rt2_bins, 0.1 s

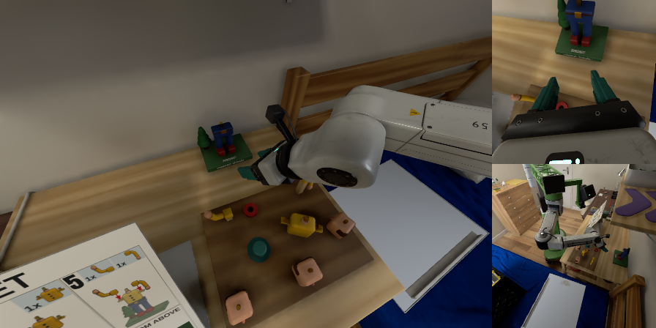R 751 286 126, 29 62 -73, 90 -43 0, 62. Base. Head 20 53. Camera 512 220 452, 57 21 -80, 34 -94 0

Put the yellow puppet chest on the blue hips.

0 128 123 129 133 126 142 103 128 128 128 128 128
